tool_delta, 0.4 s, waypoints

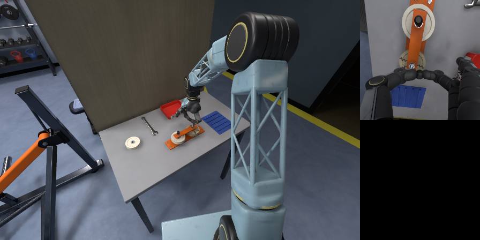R 66 683 715, -2 100 1, -66 -2 75, 10, tips 0 -19 156, 30 97 176, 0 15 159, -30 97 176. Camera 789, 0 69 73, 100 0 0

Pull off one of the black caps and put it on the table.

R526599540488505437490t500520488i500500500m500468478r500500500
